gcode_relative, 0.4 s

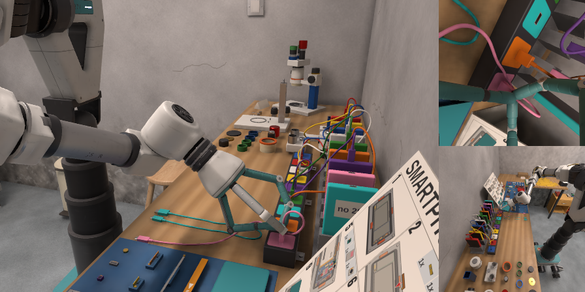R 612 -263 47, 77 -4 -64, 64 -6 77, 0, tips 0 -1 162, 6 4 167, -7 4 167. Base. Camera 611 -766 409, -23 90 -36, 97 25 -1

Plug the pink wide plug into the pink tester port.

G91 G1 X0.6 Y-0.1 Z11.5 A0.0 B0.0 C0.0 S9.2
M100 (thumb) 0.0 -21.7 11.9
M100 (index) 27.9 15.7 16.0
M100 (middle) -27.9 15.9 16.0
